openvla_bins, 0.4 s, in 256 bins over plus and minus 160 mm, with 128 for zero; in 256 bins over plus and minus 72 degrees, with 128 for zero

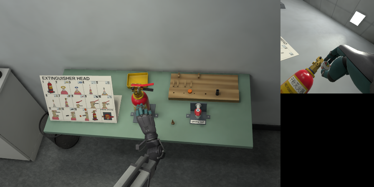R 5 75 1516, -7 -72 69, -38 -62 -68, 24, tips 15 28 122, 23 67 122, 6 67 123, -8 28 65, -17 31 57. Base. Camera 1557, -15 -54 -83

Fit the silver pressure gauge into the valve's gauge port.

106 107 139 146 137 142 27 128 128 128 128 128 128 128 128 128 128 128 128 128 128 128 128 128 128
